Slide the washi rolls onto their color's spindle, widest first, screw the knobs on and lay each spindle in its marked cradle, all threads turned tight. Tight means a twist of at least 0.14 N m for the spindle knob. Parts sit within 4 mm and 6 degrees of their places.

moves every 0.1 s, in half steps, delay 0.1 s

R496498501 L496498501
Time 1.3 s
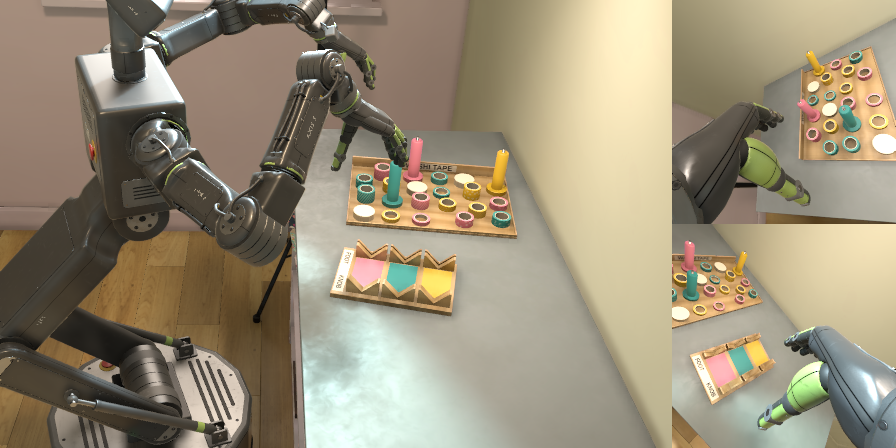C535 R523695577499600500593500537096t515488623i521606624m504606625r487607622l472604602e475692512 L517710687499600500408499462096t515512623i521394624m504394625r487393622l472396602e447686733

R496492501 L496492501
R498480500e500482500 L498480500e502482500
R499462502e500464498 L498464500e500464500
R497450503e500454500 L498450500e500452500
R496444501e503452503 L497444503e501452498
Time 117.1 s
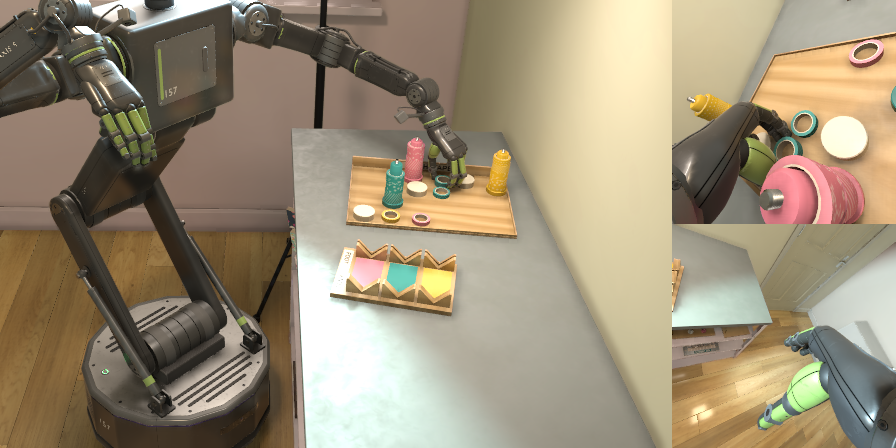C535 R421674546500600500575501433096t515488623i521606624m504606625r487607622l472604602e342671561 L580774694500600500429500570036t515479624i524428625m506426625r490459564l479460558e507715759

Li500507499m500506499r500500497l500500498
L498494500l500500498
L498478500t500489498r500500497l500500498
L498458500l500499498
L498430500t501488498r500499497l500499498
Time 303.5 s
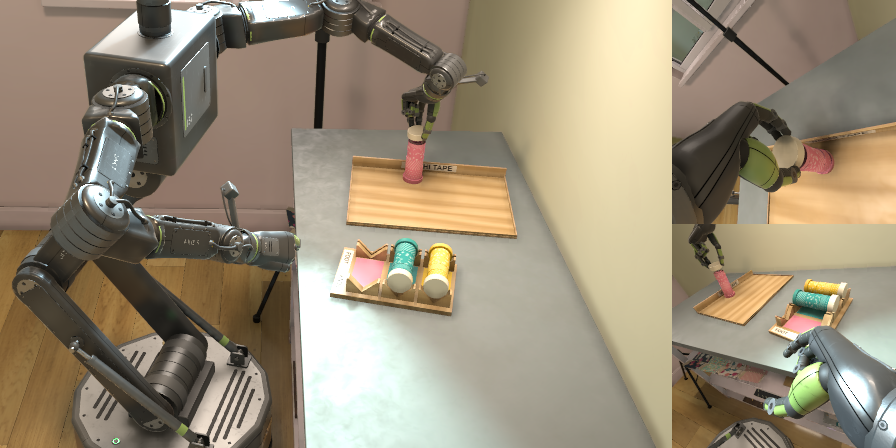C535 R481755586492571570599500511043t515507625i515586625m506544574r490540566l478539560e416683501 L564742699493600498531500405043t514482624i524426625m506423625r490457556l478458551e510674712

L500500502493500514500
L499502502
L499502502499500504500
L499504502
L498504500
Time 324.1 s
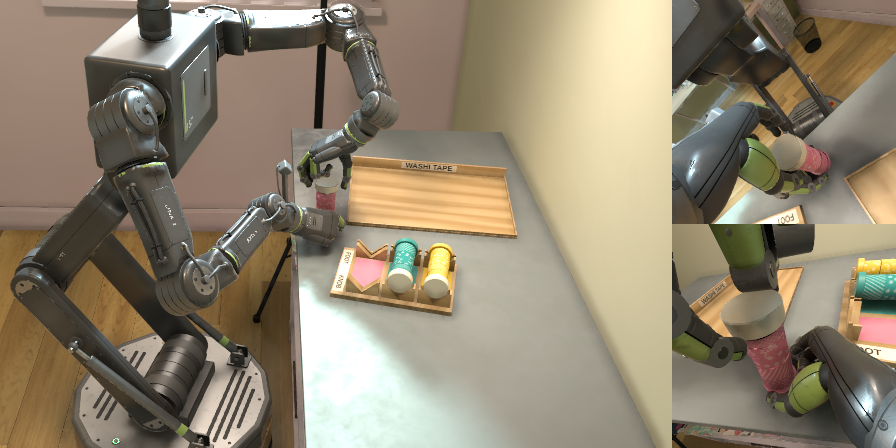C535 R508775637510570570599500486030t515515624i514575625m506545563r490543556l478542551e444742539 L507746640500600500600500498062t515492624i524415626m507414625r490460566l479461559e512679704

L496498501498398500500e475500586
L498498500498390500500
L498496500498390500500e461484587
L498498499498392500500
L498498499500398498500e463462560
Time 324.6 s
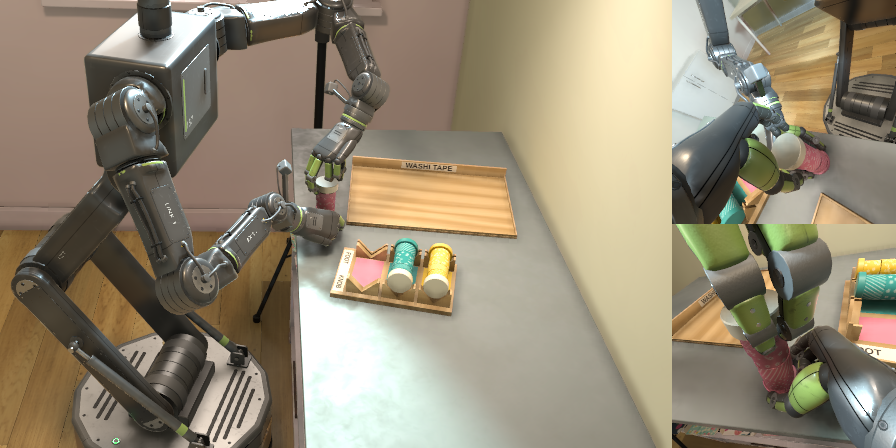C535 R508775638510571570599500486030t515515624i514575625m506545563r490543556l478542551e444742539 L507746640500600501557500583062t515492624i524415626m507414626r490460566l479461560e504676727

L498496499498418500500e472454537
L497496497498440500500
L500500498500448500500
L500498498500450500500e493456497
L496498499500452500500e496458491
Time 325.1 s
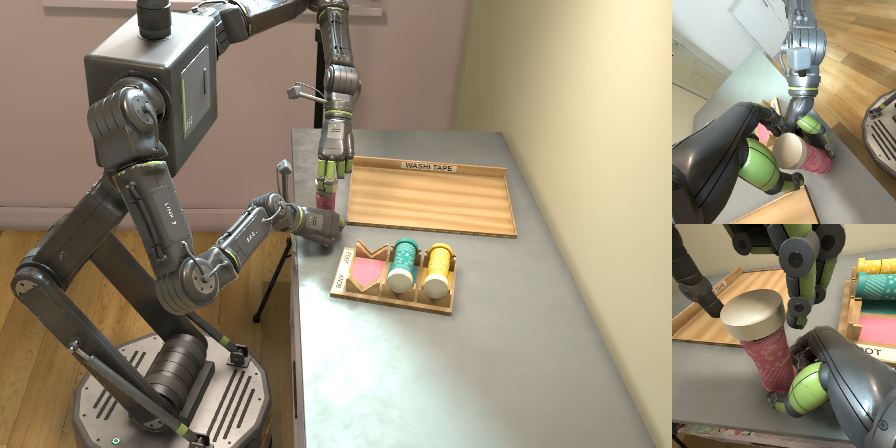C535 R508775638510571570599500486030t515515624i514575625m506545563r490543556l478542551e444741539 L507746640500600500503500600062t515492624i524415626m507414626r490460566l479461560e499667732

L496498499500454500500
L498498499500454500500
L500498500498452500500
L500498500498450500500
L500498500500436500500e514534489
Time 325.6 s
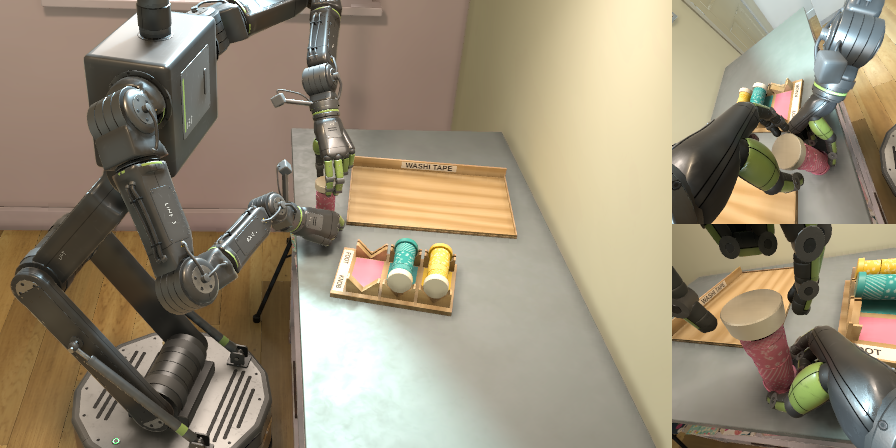C535 R508775638510571570599500486030t514515624i514575625m506545563r490543556l478542551e444741539 L506746640500600500461500592062t515492624i524415626m507415625r490460566l479461560e499667733

L500498498500416500500
L501498498500402500500
L501498498500394500500e552526408
L500498498500390500500
L498498499500390500500e544520383
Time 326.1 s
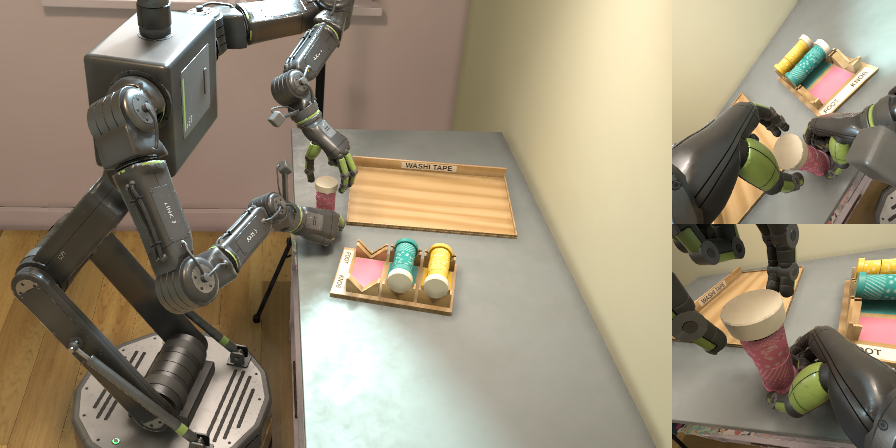C535 R508775638510571570599500486030t515515624i514575625m506545563r490543556l478542551e444741539 L507746640499600499402500521062t515492624i524415626m507415626r490460566l479461560e509677715

L496498501502390500500e532490375
L498500500502390501500e519454379
L498500500502400501500e505440398
L498496500502416500500e497446425
R498500500 L497498503502444500500e496472456
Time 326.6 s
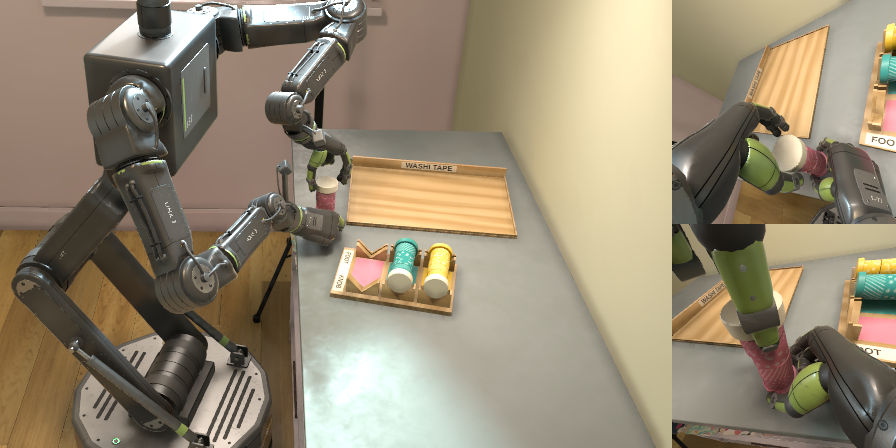C535 R508775637510571570599500486030t514515624i514575625m506545563r490543556l478542551e444741539 L507746640500600499421500439062t515492624i524415626m507415626r490460566l479461560e514671691

L497496503500474502500
L499498502
L500500500500500500500
hold
Lt500488500i500511500m500512500
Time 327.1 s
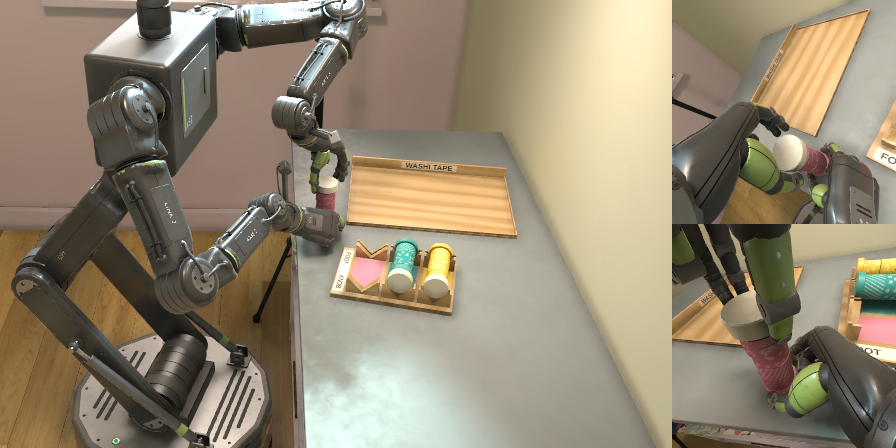C535 R508775637510571570599500486030t514515624i514575625m506545563r490543556l478542551e444741539 L507746640500600500433500425062t515492624i524415626m507415625r490460566l479461560e513667685

hold
L498500499t500489500i500511500m500512500
Lt501497499i500500499m500501499
Lt502485498i499504499m500505498r500500498l500499498
Lt502473494i498509498m499510496r500500497l501500497
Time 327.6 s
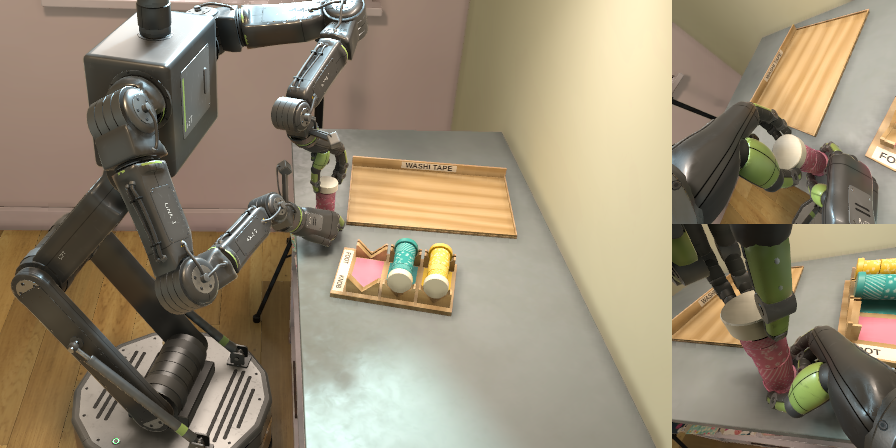C535 R508775637510571570599500486030t514515624i514575625m506545563r490543556l478542551e444741539 L507746639500600500433500426046t515485624i524424625m507423626r490460566l479461560e513668685

Lt502472493i498512498m499513496l501500497
Lt502470492i499516497m499517495r500500497l501499497
L499498502500514500500r500500497l501500498
L499498502500540500500r500500497l500500498
L498498500500568500500r500500497l500500498e495474530
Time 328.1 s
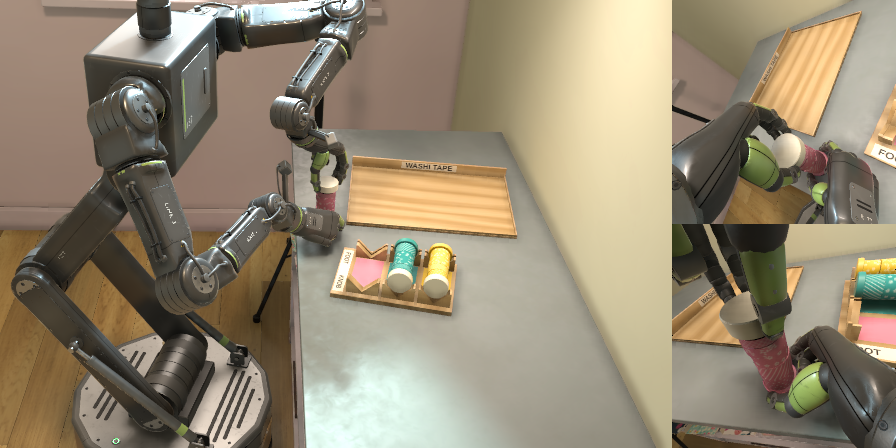C535 R508775637510571570599500486030t514515624i514575625m506545563r490543556l478542551e444741539 L507746639500600500427500431043t515482624i524425625m505424625r490460561l479460555e513667685

L500498500500592500500
L498498500502604500500r500499497l500499498e487470569
L499498502500608498500
L498498500500608498500e475476604
L498498500500608500500r499499499l500499499
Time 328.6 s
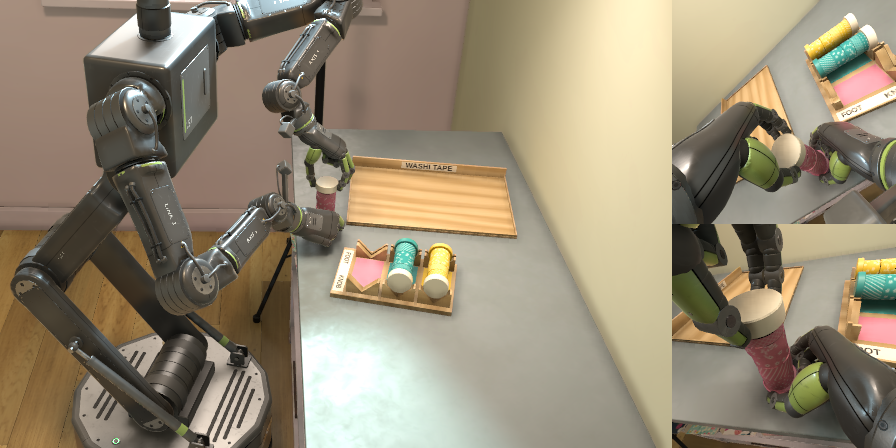C535 R508775637510571570599500486030t514515624i514575625m506545563r490543556l478542551e444741539 L507746639500600500401500514043t515482624i524425625m505424625r491459557l479459552e510661701

L498498500500608500500e456476601
L498498500500604500500
L498498499500588500500r500498499e467460534
L500498498498560500500
L500498500498536500500
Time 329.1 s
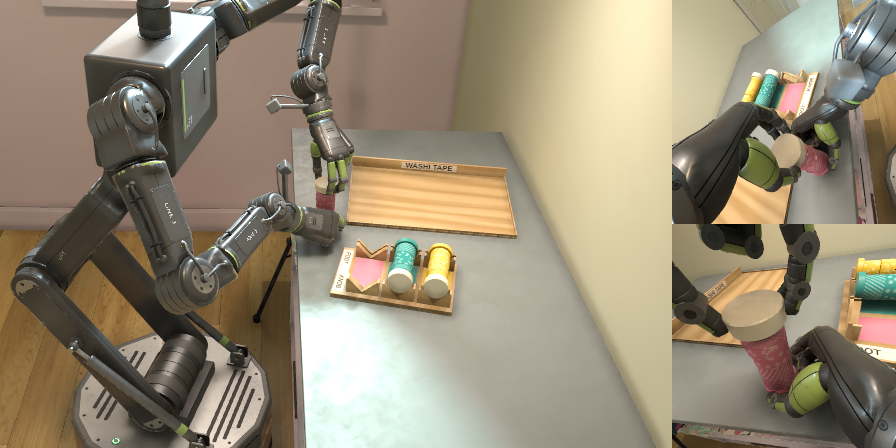C535 R508775637510571570599500486030t514515624i514575625m506545563r490543556l478542551e444741539 L506746639500600501450500587043t515482624i524425625m505424625r490458556l478458551e501653721

L500498500500528500500
L498498500500526500500e496478484
L498498500500526500500e499492496
L498498500500528500500e500502502
L498498500500528500500e500504502
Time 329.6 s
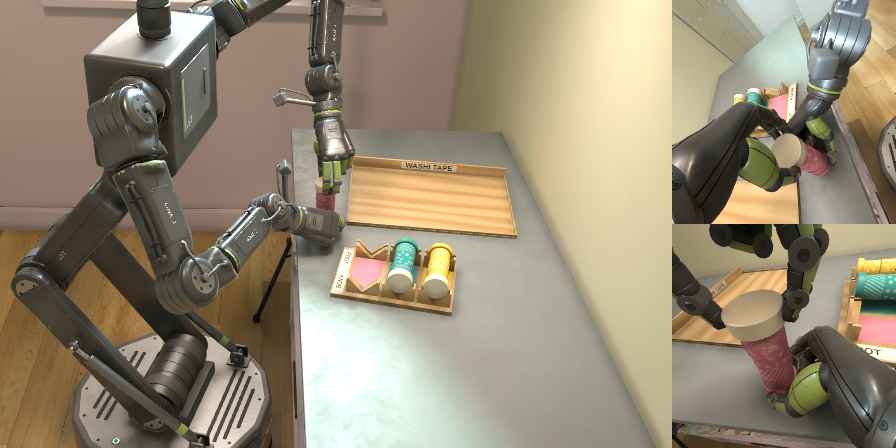C535 R508775637510571570599500486030t514515624i514575625m506545563r490543556l478542551e444741539 L506746640500600500475500597043t515482624i524425625m505424625r490457556l478458551e499647719

L498498500502526500500e501506498
L500498498500524498500e503510503
L500498498500524498500
L498498500500526500500
L496498501500526500500
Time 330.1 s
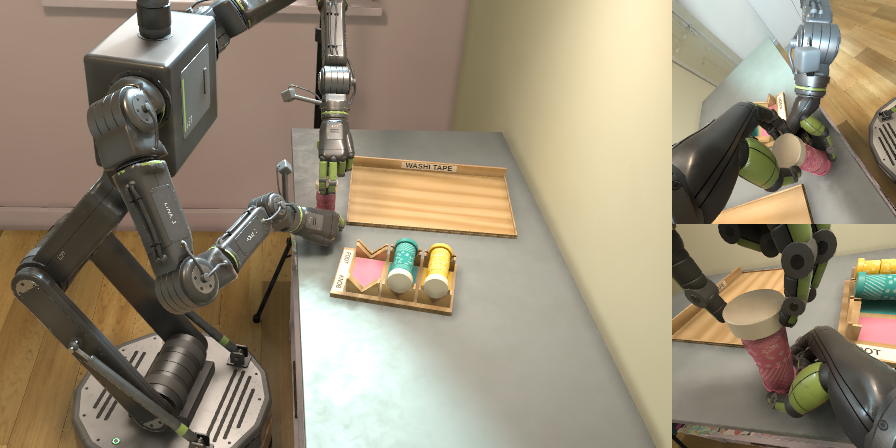C535 R508775637510571570599500486030t514515624i514575625m506545563r490543556l478542551e444741539 L507746639501600500498500600043t515482624i524425625m505424625r490457556l478458551e499650721

L498498500500524500500t501470492i498515497m501516496l500500499
L498498499500524500500e505550519
L498498500500524500500
L498498500500524498500e504542509
L498498500501538498500e509558504
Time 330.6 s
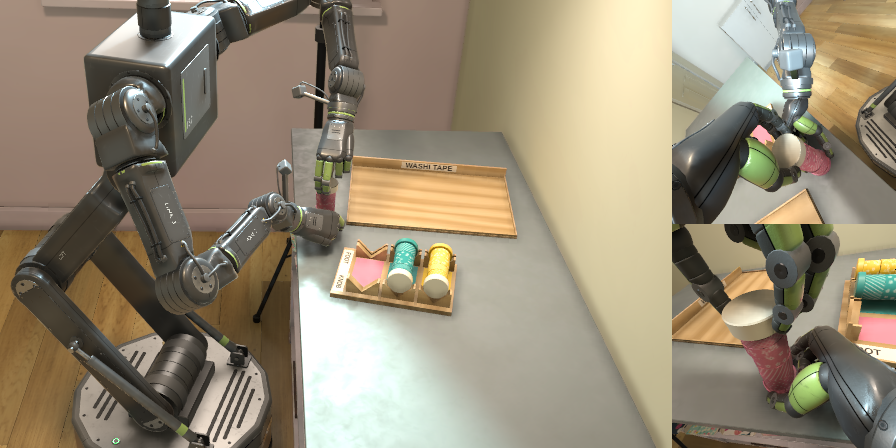C535 R508775637510571570599500486030t514515624i514575625m506545563r490543556l478542551e444741539 L507746639500600500521500598043t514482624i524425625m507424626r490457556l478458551e501664729

L500498502502568500500e520572487
L500500502502594500500
L498500500500606500500
L498498499502610500500e540516415
L498498500502610500500
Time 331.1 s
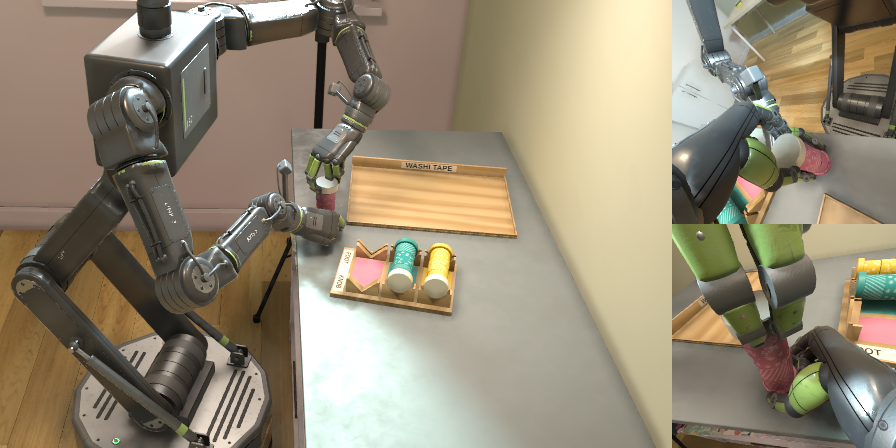C535 R508775638510571570599500486030t514515624i514575625m506545563r490543556l478542551e444741539 L506746640500600499582501557043t514482624i524425625m507424626r490457556l478459551e507679722

L500500500501608498500e529502407
L500500500501610498500e523494406
L498500500503604497500e516478410
L500500500503586497500
L500500500501562498500t501481496i498509498m500510497
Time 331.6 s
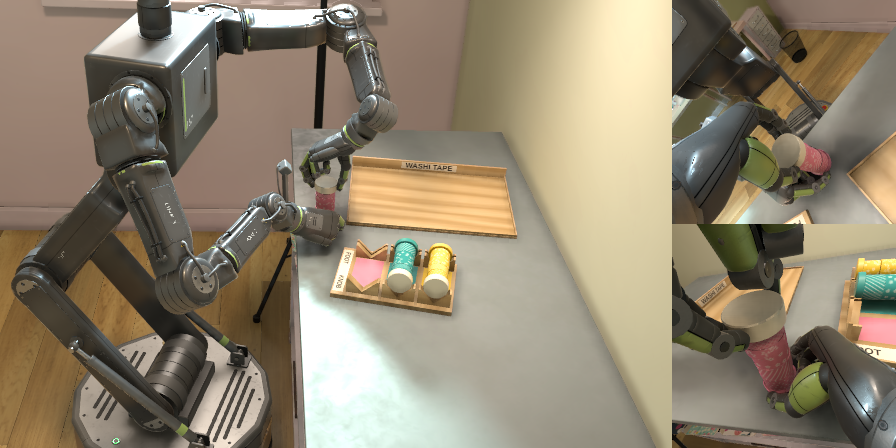C535 R508775637510571570599500486030t514515624i514575625m506545563r490543556l478542551e444741539 L506746640499600499593501463043t514482624i524425625m507424626r490457556l478459551e514678698

L499500502501530498500t500497500i500502500m500502500
Lt500502500i500498500m500498500
Lt500503500i500496500m500496500
L500500500500500498500t500507500i500492500m500492500r500501501l500501501
Lt500509500i500491500m500491500r500500503l501503503
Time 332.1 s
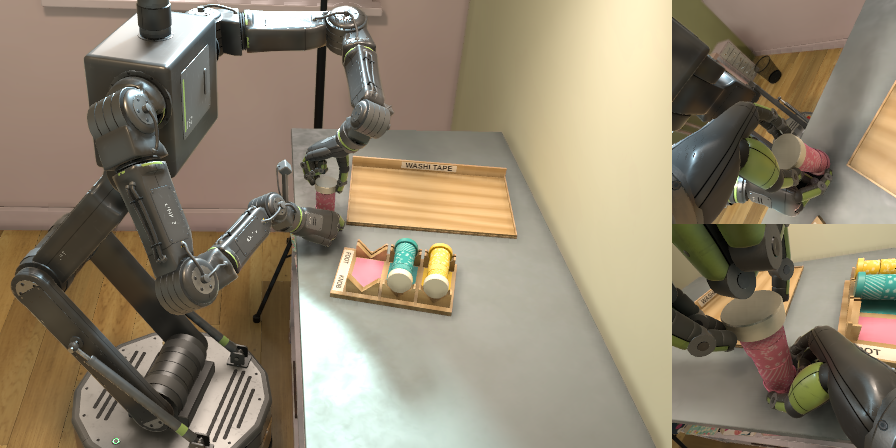C535 R508775637510571570599500486030t514515624i514575625m506545563r490543556l478542551e444741539 L507747640500600500584500446049t515486625i524422625m507421626r490457556l478459551e514677692

Lt500506500i500494500m500495500r500502506l500501504
Lt500501500i499498500r500501504l501501503
Lr500502506l501500505
Lr500501505
L498498500500490500500r500501503
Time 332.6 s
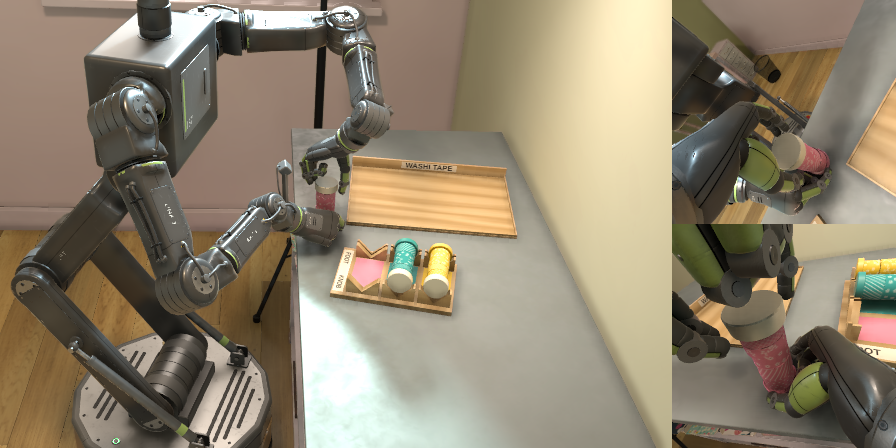C535 R508775637510571570599500486030t514515624i514575625m506545563r490543556l478542551e444741539 L507747640500600500584500445062t515492625i524415625m507414626r490459563l479461557e514677692

L498498500500466500500r500500502l500500502e498498519
L499498502500438500500
L499496502498412500500e491500566
L496498501498396500500
L498498500498392500500e478500589
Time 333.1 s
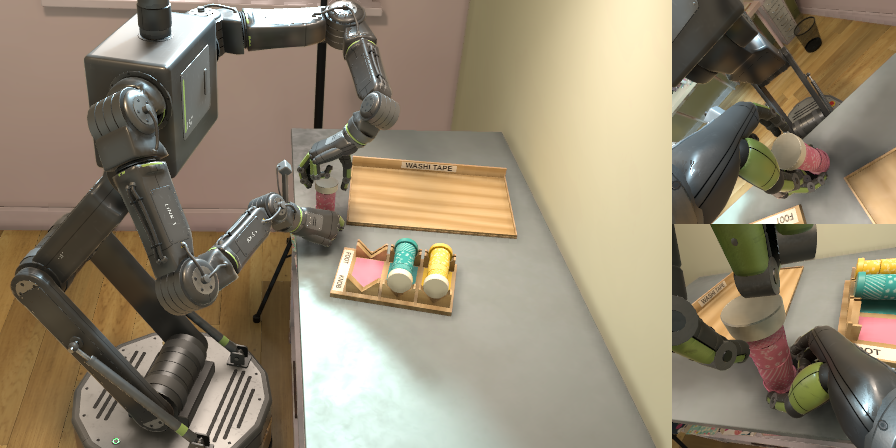C535 R508775637510571570599500486030t514515624i514575625m506545563r490543556l478542551e444741539 L507747640500600500600500496062t515492625i524415625m507414626r490460566l479461559e513677701

L498496500498394500500
L498496500498390500500e465490588
L498498499498394500500
L498498499498404499500e464472564
L498498499500410498500
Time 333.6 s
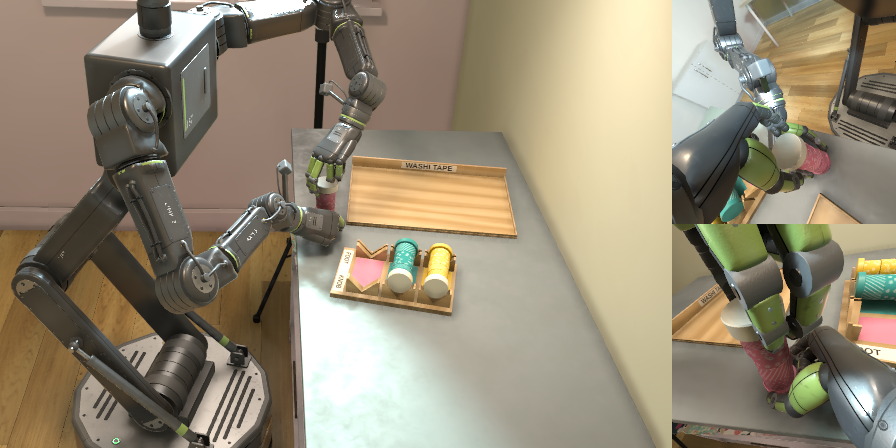C535 R508775637510571570599500486030t514515624i514575625m506545563r490543556l478542551e444741539 L507747640500600500551499586062t515492625i524415625m507414626r490460566l479461559e503674727

L498496499500426500500e479458523
L498496499498444500500e487448505
L498498499498454500500
L498500499500456500500
L496498499500454502500e496484499
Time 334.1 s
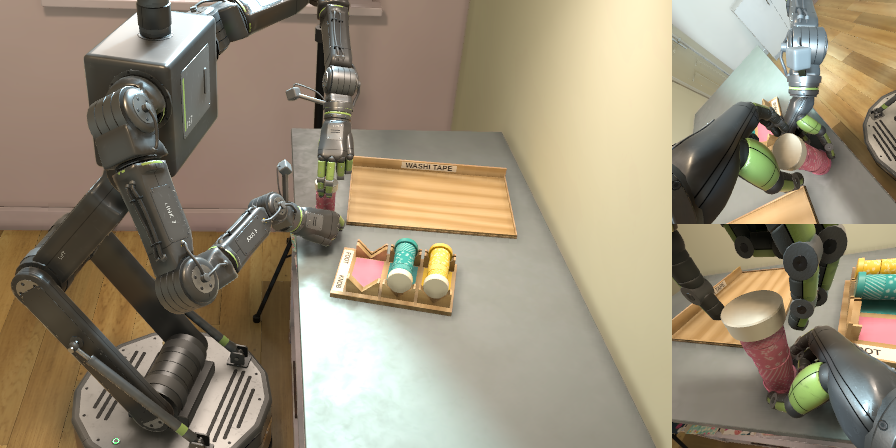C535 R508775637510571570599500486030t514515624i514575625m506545563r490543556l478542551e444741539 L507746640501600500503500600062t515492625i524415625m507414626r490460566l479461559e500663730

L496498499500452502500
L500498500500448500500
L502498500500446498500
L502498500500446498500
L500498500500432500500
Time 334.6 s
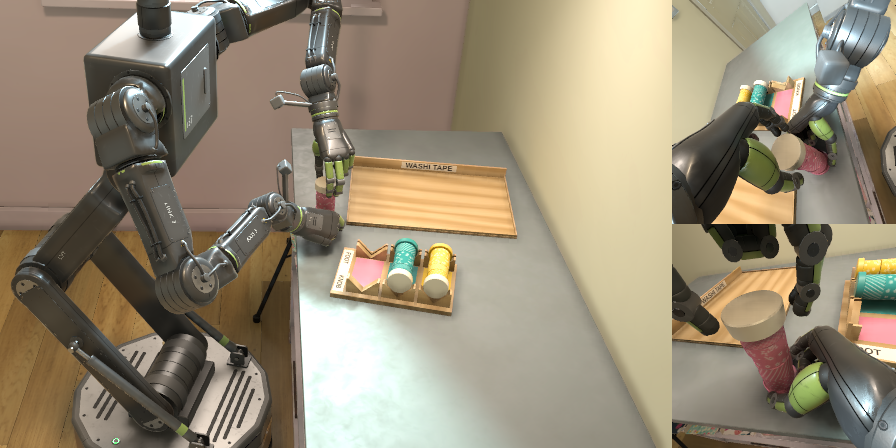C535 R508775637510571570599500486030t514515624i514575625m506545563r490543556l478542551e444741539 L506747640500600501457499590062t515492625i524415625m507414626r490460566l479461559e499667732

L500498498498414500500
L500498498498400499500e544534432
L500498498500394498500
L500498498500390500500e549524384
Re502500500 L500498500500390500500e540520380
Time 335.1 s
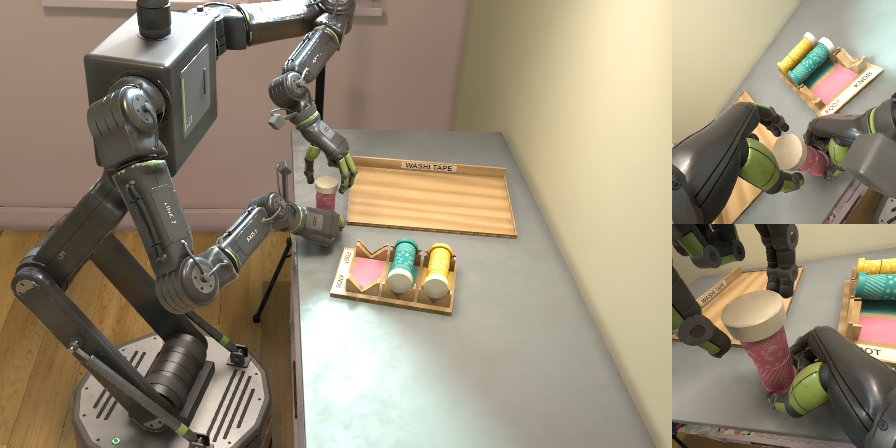C535 R508775637510571570599500486030t514515624i514575625m506545563r490543556l478542551e444742539 L507746639500600499401500516062t515492625i524415625m507414626r490460566l479461559e510678713

L498498500502392501500e527490381
L496498501502392501500e516452383
L496500501502402500500e503438401
L498498500502420500500e495440425
L499498502500446502500e491458453
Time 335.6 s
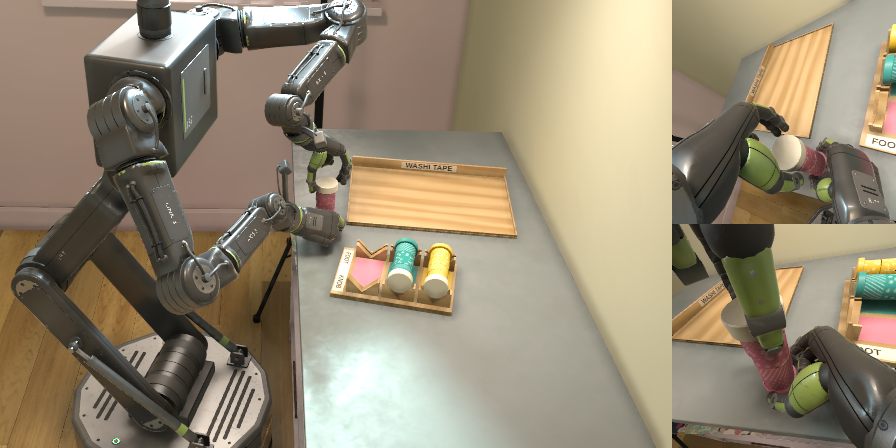C535 R508775637510570570599500486030t514515624i514575625m506545563r490543556l478542551e444741539 L507746639501600500423500437062t515492625i523415625m507414626r490460566l479461559e514672690

L499496502500476502500
hold
L499498502
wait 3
L500500502
hold
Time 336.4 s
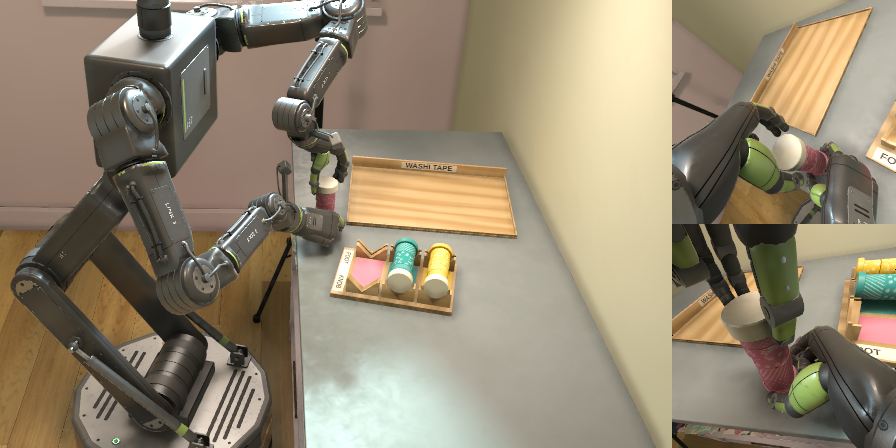C535 R508775637510571570599500486030t514515624i514575625m506545563r490543556l478542551e444741539 L507746639500600500435500424062t515492625i524415625m507414626r490460566l479461559e513666684

hold
Li500501500m500501500
L498496500t500489500i500512500m500512500
L496496501
L496496501500500498500t500490500i500511500m500512500
Lt500501500i500501500m500501500
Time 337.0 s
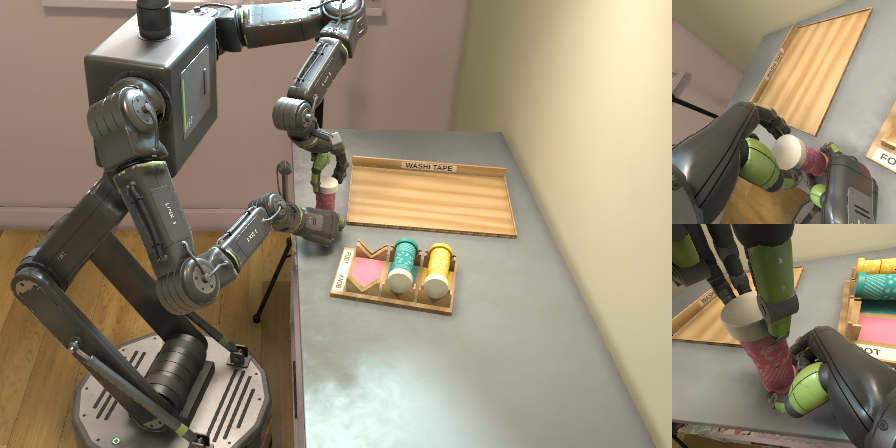C535 R508775637510571570599500486030t514515624i514575625m506545563r490543556l478542551e444741539 L507746639500600500435500424047t515485625i524424625m507423626r490460566l479461559e513666684

Lt501490498i499504499m499505498r500500499l500500499
Lt502477495i499509498m499510496r500500497l500500497
Lt503469492i499514497m499515495l501500497
L498498500500504500500t502471493i499514497r500500497
L498498500500528500500t502470492i498517496m500517495r500500497l501499498
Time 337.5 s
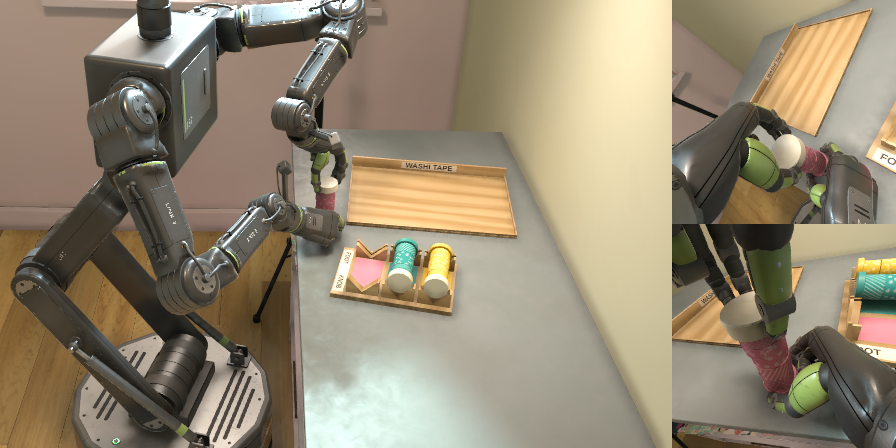C535 R508775637510571570599500486030t514515624i514575625m506545563r490543556l478542551e444741539 L507746639501600500435500424043t515483624i524425625m506424625r490460564l479461557e513666684

L498496500500554500500l501499498
L499498502500580500500r500500497l500500498e496472542
L499498502500600500500r500500497l500500498
L498498500500608500500e483470578
L498498500500610500500r500499497l500499498
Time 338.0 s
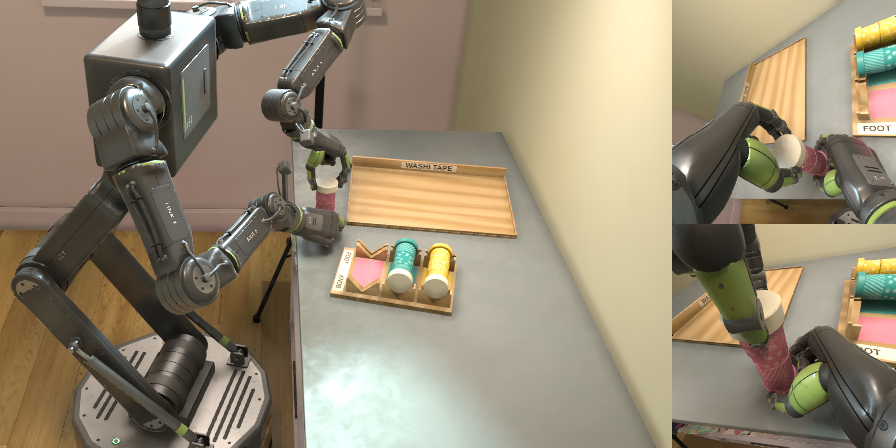C535 R508775637510571570599500486030t514515624i514575625m506545563r490543556l478542551e444741539 L507746639500600500404500472043t515483624i524426625m506425625r490460560l479460554e512662692

L496498501500610500500e468478608
L496498501500608500500
L496498501500608500500t501469492i499516497r499499499l500499499e457474588
L498498500500602500500
L498496500500574500500
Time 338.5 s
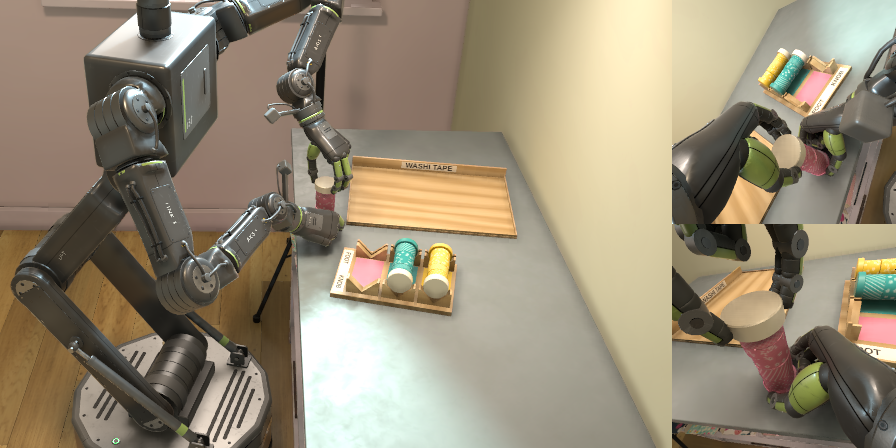C535 R508775637510571570599500486030t514515624i514575625m506545563r490543556l478542551e444741539 L506746639500600501426500568043t515483624i524426625m506425625r490459557l479459552e503655718

L500498500498546500500r500499499
L500498498500532500500
L500498500500528502500e495480489
L498498500500526502500e497490495
L498498500500526500500e498496499
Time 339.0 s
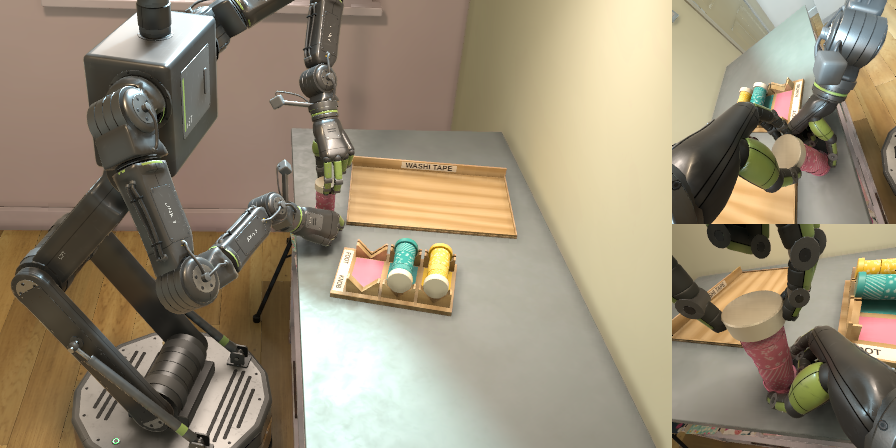C535 R508775637510571570599500486030t514515624i514575625m506545563r490543556l478542551e444741539 L506746639500600500466500594043t515483624i524426625m507425625r490458556l478459551e499648720

L498498500502528500500e500498498
L500498502502528500500e500500500
L500498500500526500500e502504500
L498498500500524498500
L498498499500524498500
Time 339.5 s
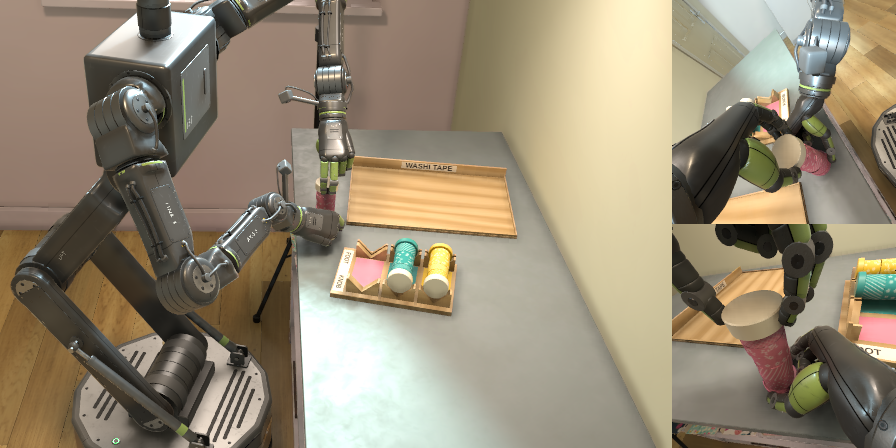C535 R508775638510571570599500486030t514515624i514575625m506545563r490543556l478542551e444741539 L507746639500600500490500599043t515484624i524426625m507425625r490458556l478459551e499648720

L498498499500526500500
L498498500502526500500
L499498502502524500500
L498498500500524500500e503550522
L498498500500524500500
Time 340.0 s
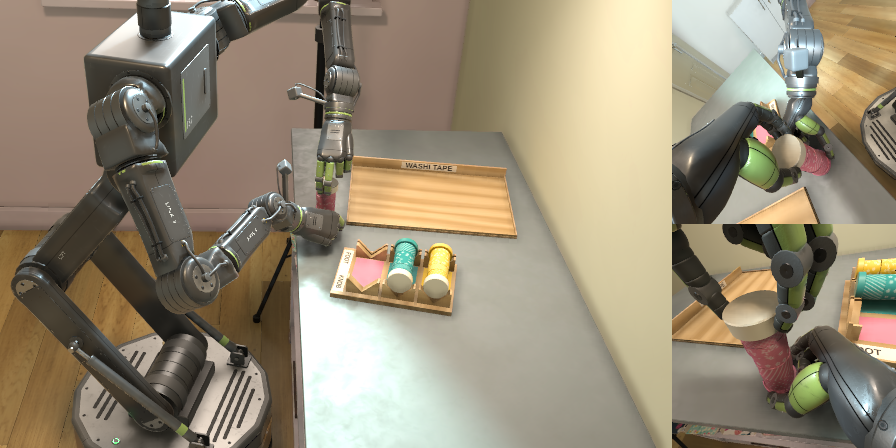C535 R508775638510571570599500486030t514515624i514575625m506545563r490543556l478542551e444741539 L506746639500600500515500599043t515483624i525426625m507425625r490458556l478459551e501663728

L498498500500530498500e506544507
L500498500501558498500e515568494
L500498502502586500500
L500498502502604500500
Rt499530493i506469491 L500498500501610498500e540518419
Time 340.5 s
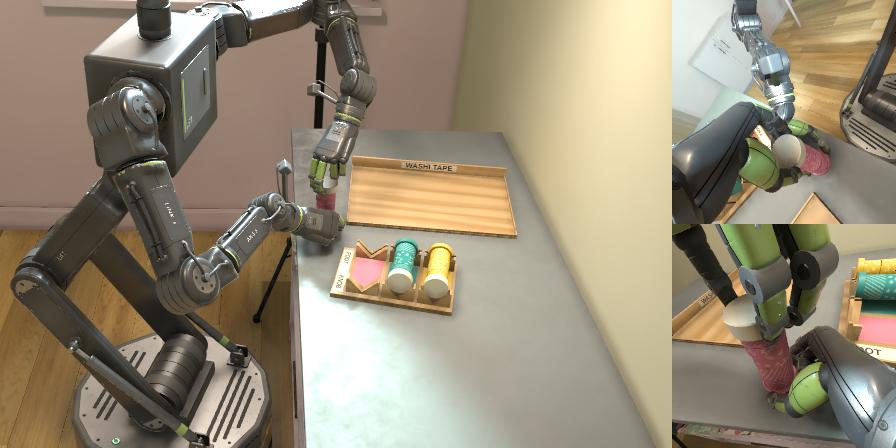C535 R508775638510571570599500486030t514515624i514575625m506545563r490543556l478542551e444741539 L506746640500600500564500577043t515483624i525426625m507425625r490458556l478459551e506678723

L498498499501610498500
L498498499502610500500e533504404
L500500500503610497500
L502500500503608497500e519488405
L502500500501592498500e511478424
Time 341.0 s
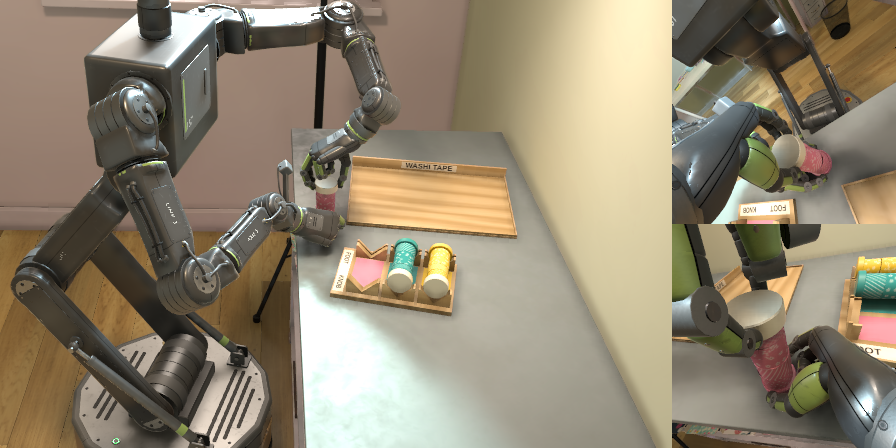C535 R508775637510571570599501486029t515516624i519575626m506545563r490543556l478542551e445741539 L506746640500600499600500496043t515483624i525426625m507425626r490458556l478459551e512680704

L502500500501572498500t502475494i498513497m500513496
L500500502501544498500t501490499i499505499m500505499
Lt500501500i500499500m500499500
Rt500530493i500469490 Lt500503500i500497500m500497500
Lt500505500i500496500m500496500
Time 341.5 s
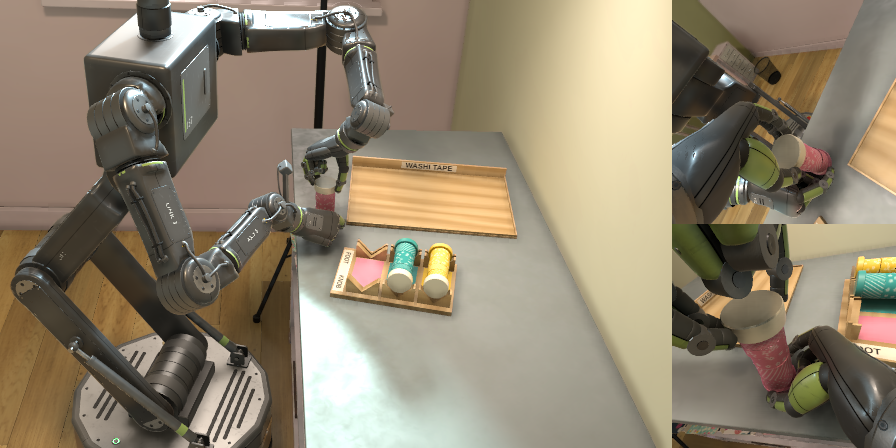C535 R508775637510571570599501485029t515516624i519575626m506545563r490543556l478542551e444741539 L506746640499600500583500444046t515485625i524424625m507423626r490458556l478459551e514677692

Lt500509500i500489500m500490500r500502503l501502502
Lt500506500i500491500m500493500r500502506l500502505
Lt500503500i499495500r500502506l501502505
Lr500500503l500501503
Lt501499500m499501500r500500502l500500502
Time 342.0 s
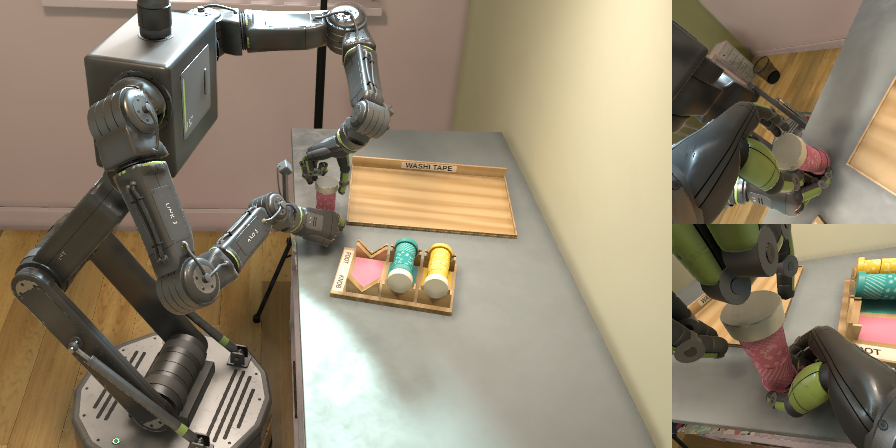C535 R508775637510571570599500486029t515516624i515575625m506545563r490543556l478542551e444741539 L507747640500600500583500444063t514492625i524414626m507414626r490460561l478461555e514677692

L498498500500498500500r500500502l500500502
L498498500500476500500
L498498500500448500500r500500502l501500502e497498531
L498498500500420500500r500500502
L498498500498402499500
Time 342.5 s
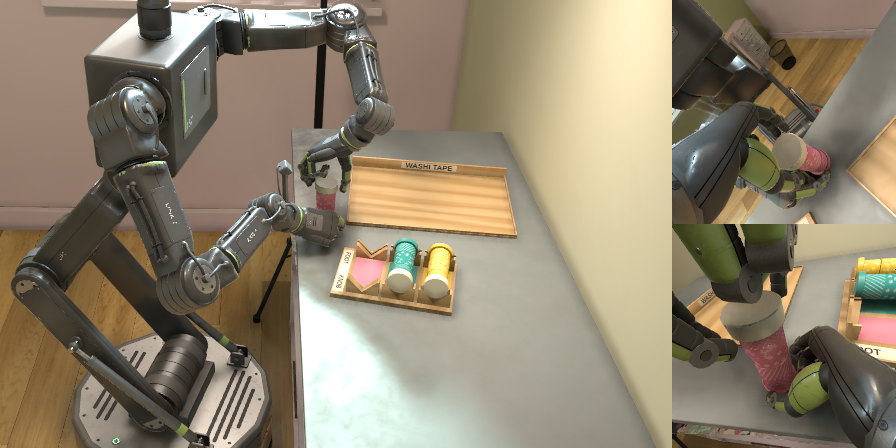C535 R508775637510571570599500486029t515516624i515575625m506545563r490543556l478542551e444741539 L507747640500600500595500468062t515492625i523415626m506415626r490460565l479461559e514677695

L496498501498392500500l500500501e480502591
L496498501498390500500
L498498500498390500500e466488592
L498496500498392500500
Rt502530493 L498496499498398500500
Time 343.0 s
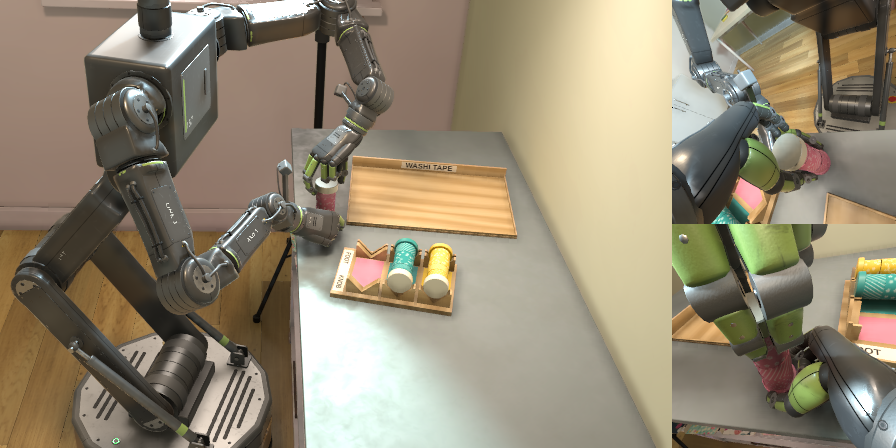C535 R508775637510571570599500486029t515516624i515575625m506545563r490543556l478542551e444741538 L507747640500600501570499571062t515492625i523415626m506415626r490460566l479461560e506675723

L498498499498404499500e466468555
L498498499500418500500
L497496497498438500500e485446508
L498498499498452500500
L498498499500456500500
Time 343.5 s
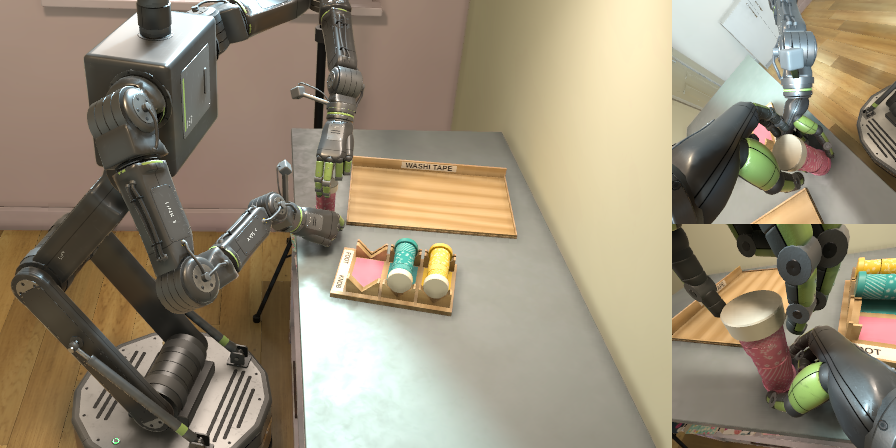C535 R508775637510571570599500486030t516516624i515575625m506545563r490543556l478542551e444741539 L507746639501600500513500599061t515492625i523415626m506415626r490460566l479461560e500667730

L496500499500456500500e496470491
L496498499500454500500e495512514
L498498500500448500500e496552528
L502498501500442500500
L502498500498440500500
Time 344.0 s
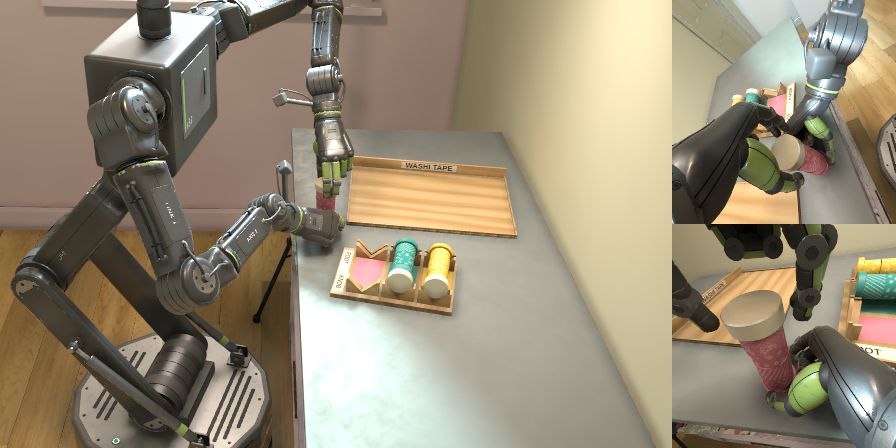C535 R508775637510571570599500486030t516516624i515575625m506545563r490543556l478542551e444741539 L506747640500600501469499595061t515492625i523415626m506415626r490460566l479461560e499665732

L500498498500430500500
L500498498500412498500
L501496498498400499500e543532430
L501496498498394500500
L500498498500390500500e550524379
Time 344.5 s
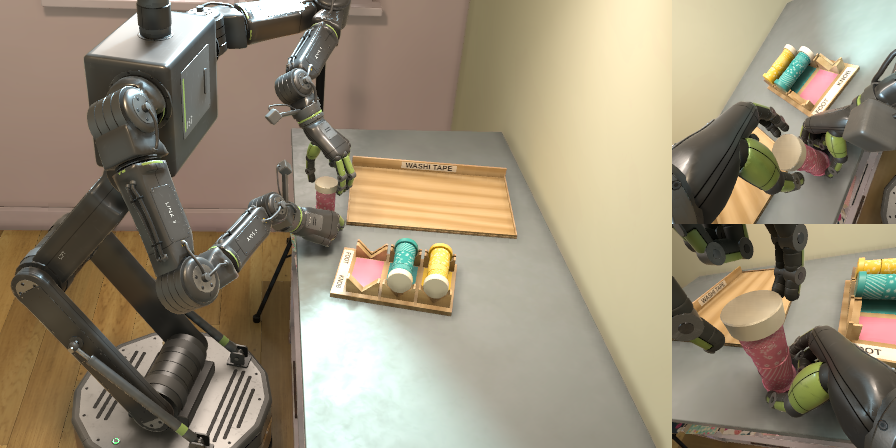C535 R508775638510571570599500486030t516515624i515575625m506545563r490543556l478542551e444741539 L507746639500600499411500546061t515492625i523415626m506415626r490460566l479461560e505677725

Re500500498 L498500500502390500500e541518375
L498500500502390500500e528486374
L496500501502390501500e514452377
L496496501502400501500e504434403
L498496500502418500500e495440425
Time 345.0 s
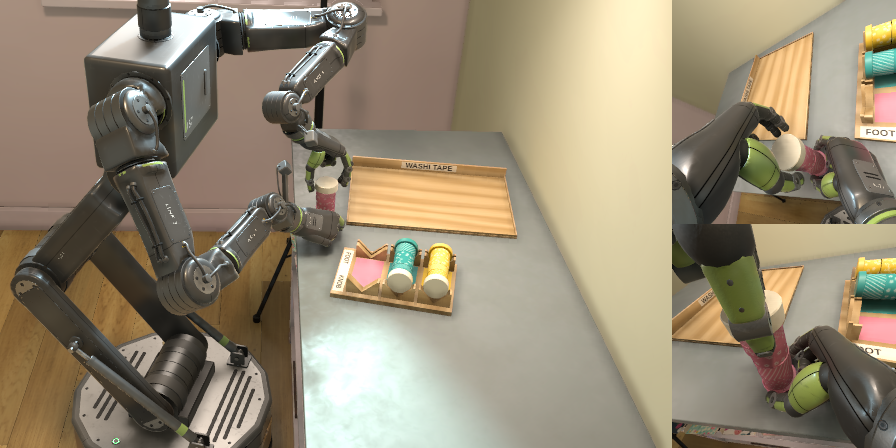C535 R508775637510571570599500486030t516515624i515575625m506545563r490543556l478542551e445741539 L507746639500600499414500448061t515492625i523415626m506415626r490460566l479461560e514676694

L498498500500444500500
L499500502500474502500
hold
L499498502
L498498500500500500500
